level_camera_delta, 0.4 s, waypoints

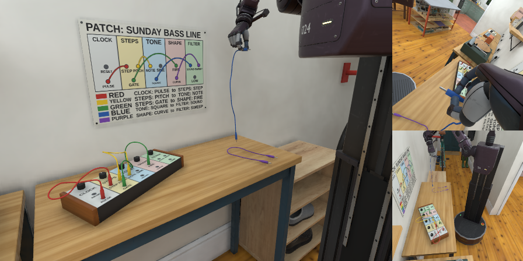R 180 -49 898, 14 98 -13, -70 0 -71, 0, tips 16 29 90, 17 46 92, 6 37 53, -9 36 47, -18 35 43. Base. Camera 378, 0 28 96, 100 2 0

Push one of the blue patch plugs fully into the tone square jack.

R500496499500498500499t501504499i500495498m500500500r500500499l501499501 B500500500
